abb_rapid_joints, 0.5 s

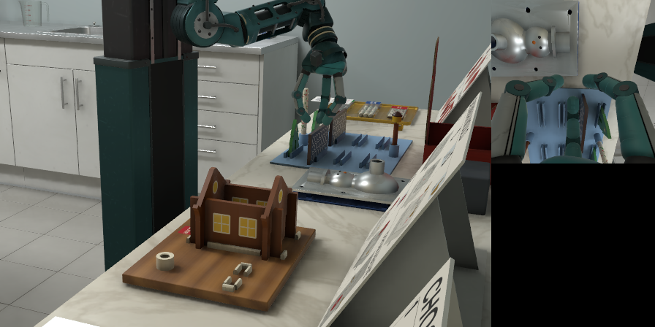R joints -61 -14 118 -45 -98 -115, 252 125 940, 1 -18 -98, -96 27 -6, 31, tips 0 -24 152, 21 12 152, -21 12 152. Torso joints 840. Base. Camera 858 -1068 1234, -53 80 -29, 83 56 2
MoveAbsJ [-61.4,-14.4,118.0,-44.8,-98.0,-115.3], vmax, fine, tool0;
g_MoveTo 31.3;
Set_thumb [0.0,-23.9,152.1];
Set_index [20.7,12.0,152.4];
Set_middle [-20.7,12.0,152.4];
Set_torso [840.3];
Set_base [0.0,0.0,0.0];

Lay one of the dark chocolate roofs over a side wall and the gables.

MoveAbsJ [-78.8,-8.7,110.7,-39.4,-92.8,-110.1], vmax, fine, tool0;
g_MoveTo 31.4;
Set_thumb [0.0,-24.0,152.1];
Set_index [20.9,11.9,152.4];
Set_middle [-20.9,11.9,152.3];
